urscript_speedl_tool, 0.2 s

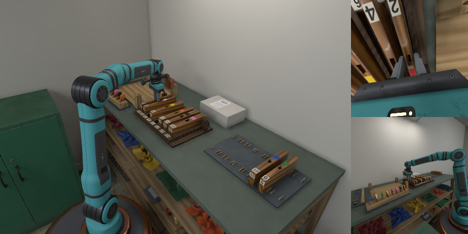R -126 672 1347, 1 100 0, -58 1 81, 26. Base. Camera 1610, 0 51 86, 100 1 0

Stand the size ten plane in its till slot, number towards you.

speedl(in_tool([0.000, -0.029, -0.140, 0.00, 0.00, 0.00]), a=5)
rq_move(195)
set_base([0.000, 0.000, 0.00])
